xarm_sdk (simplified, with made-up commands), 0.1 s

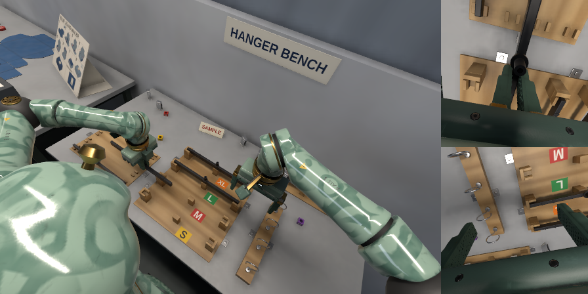R 460 -118 250, 0 0 -100, 0 100 0, 110. L 414 275 103, 0 1 -100, 100 0 0, 9. Base. Camera 164 -121 751, 59 26 -76, 54 -83 14
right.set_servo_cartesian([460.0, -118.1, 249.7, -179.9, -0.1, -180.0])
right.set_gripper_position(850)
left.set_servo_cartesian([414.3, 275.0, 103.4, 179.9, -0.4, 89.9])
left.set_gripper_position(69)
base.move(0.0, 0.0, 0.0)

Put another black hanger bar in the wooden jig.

right.set_servo_cartesian([459.9, -118.3, 249.8, -180.0, 0.0, -180.0])
left.set_servo_cartesian([420.0, 213.5, 106.4, 179.9, 0.0, 89.9])
left.set_gripper_position(0)
base.move(0.1, 0.0, 0.0)
